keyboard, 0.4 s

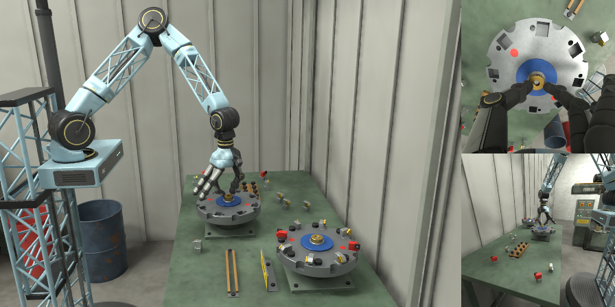R -29 586 1363, 0 100 1, -88 1 -48, 19, tips 0 -22 176, 30 122 160, 0 20 178, -30 120 161. Base. Camera 1595, -1 31 95, 100 3 0

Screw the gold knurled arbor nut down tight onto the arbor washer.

> d2 s2 q34
